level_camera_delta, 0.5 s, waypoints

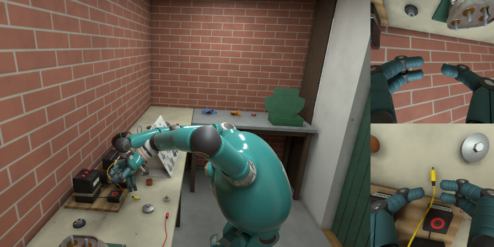R -232 682 1039, 18 98 3, 21 -1 -98, 23, tips 0 -21 130, 12 19 131, -12 19 131. L -272 512 833, -76 58 -29, 29 -10 -95, 26, tips 0 22 130, 12 -21 130, -12 -21 130. Base. Camera 752, 1 31 95, 100 -4 0

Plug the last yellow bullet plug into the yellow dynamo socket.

R506553499499500502501t500500499i500500500m500500500 L500500500t500500500i500500500m500500500
